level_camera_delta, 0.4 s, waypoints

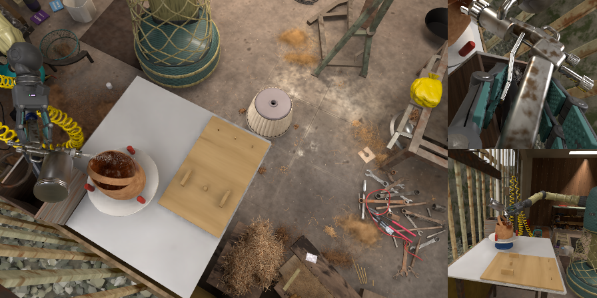R -537 813 340, 12 35 -93, -75 -58 -32, 47. Base. Camera 1054, 0 94 35, 100 0 0

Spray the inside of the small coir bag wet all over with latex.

R504503508491503497483 B500500500
